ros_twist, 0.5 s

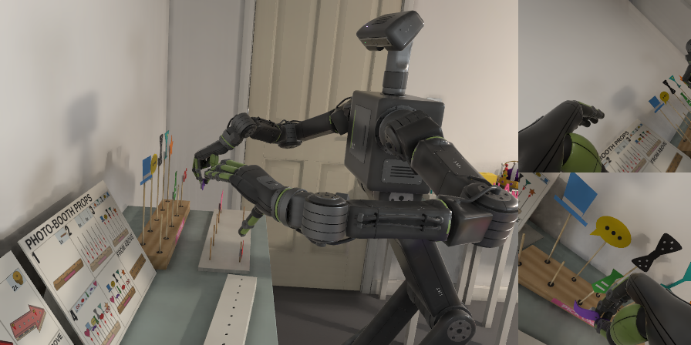R 538 -197 974, 7 -1 -100, 100 -7 7, 0, tips 15 39 124, 24 51 125, 6 52 125, -10 43 56, -22 42 51. L 446 423 1107, 55 -56 -62, -44 44 -79, 96, tips 15 12 123, 21 -106 124, 4 -106 125, -13 -107 122, -28 -104 102. Base. Camera 452 1234 1371, -6 -97 -24, -100 5 8

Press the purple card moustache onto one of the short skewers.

right_twist: {linear: {x: 0.151, y: 0.149, z: 0.042}, angular: {x: 0.01, y: -0.01, z: -0.04}}
right_gripper: {position: 0.000}
right_thumb: {thumb_x: 0.002, thumb_y: 0.011, thumb_z: -0.004}
right_index: {index_x: -0.001, index_y: -0.005, index_z: -0.001}
right_middle: {middle_x: 0.000, middle_y: -0.004, middle_z: 0.000}
right_ring: {ring_x: 0.000, ring_y: 0.000, ring_z: 0.000}
right_little: {little_x: 0.000, little_y: 0.000, little_z: 0.000}
left_twist: {linear: {x: 0.000, y: 0.000, z: 0.000}, angular: {x: 0.00, y: 0.00, z: 0.00}}
left_gripper: {position: 0.096}
left_thumb: {thumb_x: 0.000, thumb_y: 0.000, thumb_z: 0.000}
left_index: {index_x: 0.000, index_y: 0.000, index_z: 0.000}
left_middle: {middle_x: 0.000, middle_y: 0.000, middle_z: 0.000}
left_ring: {ring_x: 0.000, ring_y: 0.000, ring_z: 0.000}
left_little: {little_x: 0.000, little_y: 0.000, little_z: 0.000}
cmd_vel: {linear: {x: 0.000, y: 0.000}, angular: {z: 0.000}}
